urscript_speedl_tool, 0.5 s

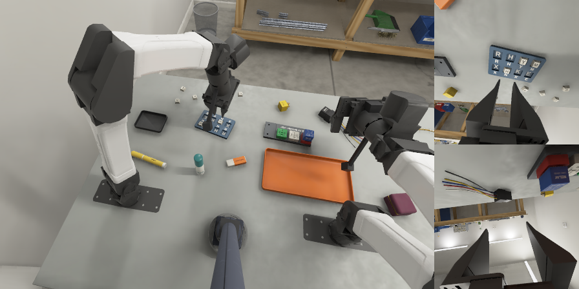R 378 519 392, 7 46 89, -100 5 5, 75. L 5 560 450, 13 96 25, -92 2 40, 26. Camera 629, 0 86 51, 100 0 0

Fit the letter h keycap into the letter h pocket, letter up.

speedl(in_tool([0.000, 0.000, 0.000, 0.00, 0.00, 0.00]), a=5) # right
rq_move(0) # right
speedl(in_tool([0.005, 0.000, 0.016, -0.03, -0.01, 0.10]), a=5) # left
rq_move(167) # left
